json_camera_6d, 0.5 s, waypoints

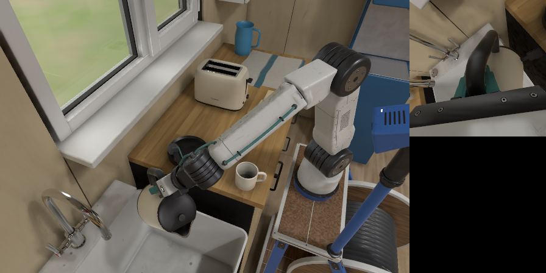R -146 158 832, -64 35 69, 61 -31 73, 24. Camera 900, 0 -71 -70
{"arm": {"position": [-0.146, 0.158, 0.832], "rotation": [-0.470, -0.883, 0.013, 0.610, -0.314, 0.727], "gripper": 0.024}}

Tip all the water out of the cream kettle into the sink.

{"arm": {"position": [-0.154, 0.162, 0.815], "rotation": [-0.259, -0.928, -0.268, 0.553, -0.369, 0.746], "gripper": 0.000}}
